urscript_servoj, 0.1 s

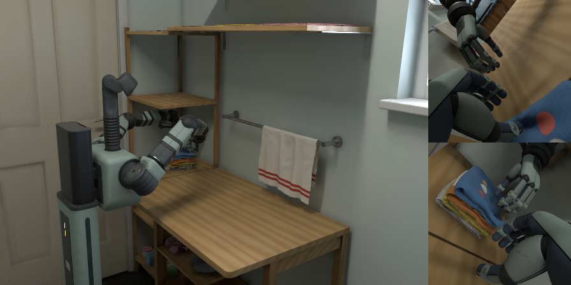R joints 130 -4 44 72 -1 -27 -43, 561 149 130, 9 18 -98, 39 90 20, 36, tips 12 15 104, 18 64 105, 3 64 105, -11 64 102. L joints 120 36 35 46 -8 -88 -89, 583 285 129, 0 -20 -98, -3 98 -20, 36, tips 12 -15 104, 18 -64 105, 3 -64 105, -11 -64 102. Torso joints 518. Base. Camera -622 -1560 726, 59 77 -25, 79 -61 1
servoj([2.2718, -0.0616, 0.7704, 1.2502, -0.0113, -0.4656, -0.7585]) # right
rq_move(140) # right
set_thumb([0.012, 0.015, 0.104]) # right
set_index([0.018, 0.064, 0.105]) # right
set_middle([0.003, 0.064, 0.105]) # right
set_ring([-0.011, 0.064, 0.102]) # right
servoj([2.0885, 0.6331, 0.6163, 0.8010, -0.1339, -1.5407, -1.5504]) # left
rq_move(140) # left
set_thumb([0.012, -0.015, 0.104]) # left
set_index([0.018, -0.064, 0.105]) # left
set_middle([0.003, -0.064, 0.105]) # left
set_ring([-0.011, -0.064, 0.102]) # left
set_torso([0.518])
set_base([0.000, 0.000, 0.0000])

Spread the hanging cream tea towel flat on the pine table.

rq_move(138) # right
set_thumb([0.012, 0.014, 0.104]) # right
set_index([0.018, 0.063, 0.105]) # right
rq_move(141) # left
set_thumb([0.013, -0.015, 0.104]) # left
set_index([0.018, -0.065, 0.105]) # left
set_base([-0.004, -0.056, -0.0078])
